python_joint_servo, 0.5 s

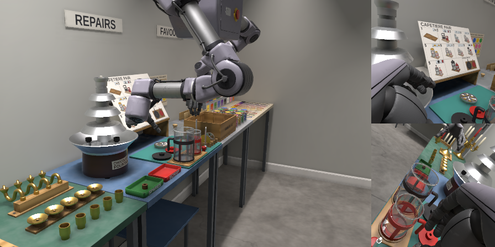R joints -45 74 113 110 -44 -91, 207 -386 203, -2 9 -100, 14 99 9, 20, tips 15 30 124, 22 65 126, 5 64 125, -11 40 66, -27 38 59. L joints -45 6 131 69 -55 -30, 200 82 241, -6 -73 -68, -92 31 -25, 96, tips 15 11 123, 26 -103 125, 5 -104 125, -16 -104 122, -40 -101 104. Torso joints 647. Base. Camera -425 1047 513, 42 -88 -23, -90 -44 1
right.servo_j([-0.787, 1.289, 1.977, 1.924, -0.760, -1.590])
right.gripper.move(0.020)
right.move_thumb(0.015, 0.030, 0.124)
right.move_index(0.022, 0.065, 0.126)
right.move_middle(0.005, 0.064, 0.125)
right.move_ring(-0.011, 0.040, 0.066)
right.move_little(-0.027, 0.038, 0.059)
left.servo_j([-0.785, 0.100, 2.285, 1.199, -0.953, -0.519])
left.gripper.move(0.096)
left.move_thumb(0.015, 0.011, 0.123)
left.move_index(0.026, -0.103, 0.125)
left.move_middle(0.005, -0.104, 0.125)
left.move_ring(-0.016, -0.104, 0.122)
left.move_little(-0.040, -0.101, 0.104)
torso.move(0.647)
base.move(0.000, 0.000, 0.000)

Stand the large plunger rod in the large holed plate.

right.servo_j([-0.808, 1.298, 1.979, 1.939, -0.746, -1.663])
right.move_index(0.022, 0.064, 0.126)
left.move_thumb(0.015, 0.011, 0.124)
left.move_index(0.026, -0.104, 0.125)
left.move_little(-0.039, -0.102, 0.104)
